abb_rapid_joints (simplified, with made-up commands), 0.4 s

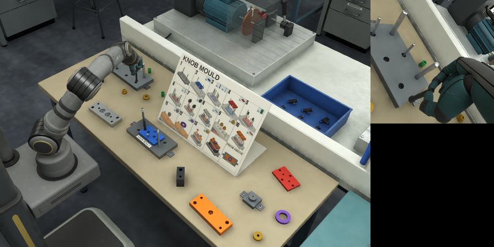R joints -135 -36 -109 100 -52 35 26, 551 120 100, 1 1 -100, 94 34 1, 0, tips 15 29 90, 15 46 92, 6 35 58. Torso joints 488. Base. Camera -239 -983 1151, 49 50 -71, 72 -70 0
MoveAbsJ [-135.3,-35.6,-109.3,100.4,-52.0,35.0,26.3], v10, fine, tool0;
g_MoveTo 0.0;
Set_thumb [15.0,29.0,90.4];
Set_index [15.5,46.0,92.1];
Set_middle [5.5,34.9,57.9];
Set_torso [487.9];
Set_base [0.0,0.0,0.0];

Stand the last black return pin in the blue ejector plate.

MoveAbsJ [-99.4,-36.3,-86.3,112.4,-43.8,36.0,9.6], v400, fine, tool0;
Set_thumb [14.7,31.9,89.6];
Set_index [15.5,43.6,90.9];
Set_middle [5.5,34.8,57.9];
Set_base [0.2,0.1,0.0];
